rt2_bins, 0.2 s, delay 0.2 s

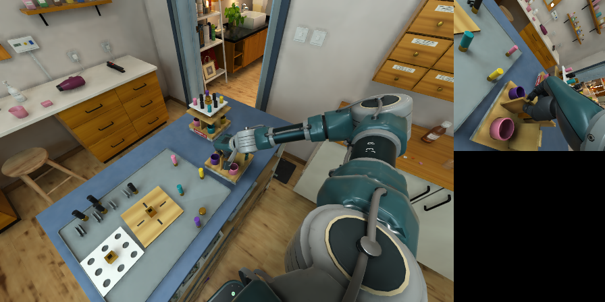R 527 -355 132, 13 -21 -97, 96 28 7, 0, tips 16 41 124, 17 56 125, 6 45 63, -10 43 56, -22 42 51. Base. Head -39 48. Camera 157 -56 715, 50 -42 -76, -63 -78 2

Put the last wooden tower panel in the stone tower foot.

0 128 128 126 128 128 128 255 128 128 128 128 128 128 128 128 128 128 128 128 128 128 128 128 128 128 128 128
